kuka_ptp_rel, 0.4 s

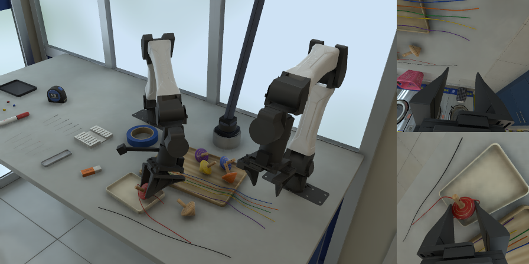R joints 53 26 99 40 106 -101, 395 -8 32, 37 2 -93, -44 -88 -19, 48. L joints -3 -18 114 67 89 1, 279 308 146, 30 0 -95, -6 100 -1, 60. Camera 933 603 750, -66 -52 -54, -63 78 2

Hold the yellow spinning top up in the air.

R: PTP_REL {A1 -0.03, A2 0.29, A3 0.30, A4 -0.29, A5 0.00, A6 0.00}
R: GRIP(58.5)
